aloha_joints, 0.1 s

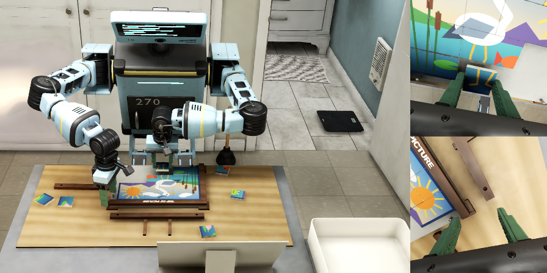R joints 127 27 -109 82 -77 79 -23, 575 -161 82, 0 0 -100, 96 -27 0, 63. L joints 112 17 -91 112 93 -88 -85, 365 9 58, -12 -1 -99, 0 -100 1, 47. Torso joints 418. Base. Camera 1920 44 1173, -84 6 -54, 5 100 4
[1.957, 0.291, -1.590, 1.954, 1.621, -1.543, -1.486, 0.43, 2.223, 0.475, -1.899, 1.425, -1.348, 1.376, -0.397, 0.57, 0.418, 0.000, 0.000, 0.000]

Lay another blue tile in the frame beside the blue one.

[1.946, 0.285, -1.599, 1.944, 1.617, -1.543, -1.489, 0.39, 2.222, 0.475, -1.899, 1.424, -1.348, 1.376, -0.397, 0.57, 0.418, 0.000, 0.000, 0.000]
